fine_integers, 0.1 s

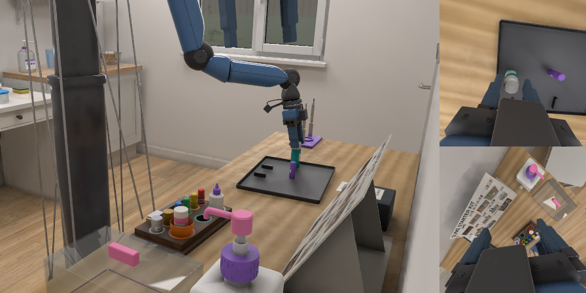R 731 -84 483, 15 3 -99, -36 -93 -8, 94. L 349 574 96, 20 7 -98, 34 -94 0, 44. Base. Camera 1193 -606 517, -69 66 -30, 68 73 4
73150,-8364,48347,-30212,5712,-2182,9400,34867,57437,9577,-30410,-5318,-3342,4374,0,0,0

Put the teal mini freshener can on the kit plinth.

73150,-8378,48345,-30210,5712,-2180,9400,34854,57457,9016,-30386,-5309,-3359,4374,10,13,1
